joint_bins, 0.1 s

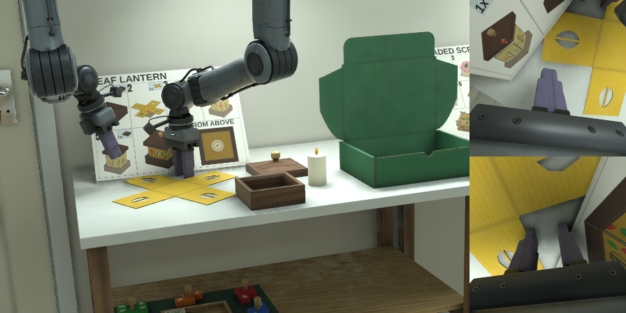R joints 5 3 -39 76 -28 -77 119, 344 -10 12, 0 0 -100, 79 61 0, 32. L joints -25 -10 13 112 -55 -71 171, 291 160 88, 18 -28 -94, -74 -67 5, 0. Torso joints 596. Base. Camera -1473 -186 481, 97 2 -23, 1 -100 -6

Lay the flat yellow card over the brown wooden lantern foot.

128 128 128 128 128 128 128 93 128 128 128 128 128 128 128 0 128 128 128 128
